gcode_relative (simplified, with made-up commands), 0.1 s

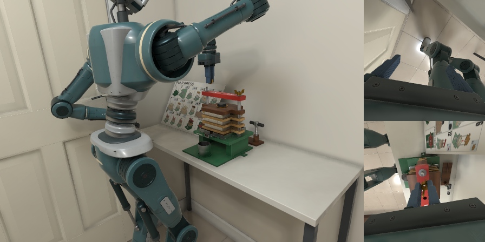R 406 -40 1085, 0 -1 -100, 99 14 -1, 16. L 119 270 716, -3 -11 -99, 29 -95 9, 110. Base. Camera -377 -803 1239, 59 75 -30, 77 -63 -7

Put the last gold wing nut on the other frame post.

T1 G91 G1 X-1.4 Y7.4 Z-2.0 A0.0 B0.0 C0.0 S0.0
